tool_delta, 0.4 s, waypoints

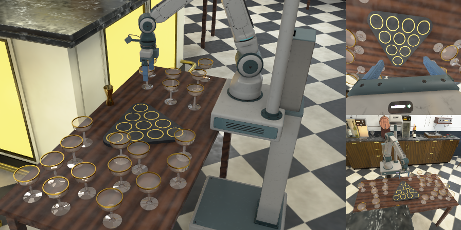R -99 729 1483, 0 100 0, 16 0 99, 106. Base. Camera 1015, 1 54 84, 100 -1 0

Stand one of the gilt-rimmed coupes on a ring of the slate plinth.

R533370556501501477500 B500500500
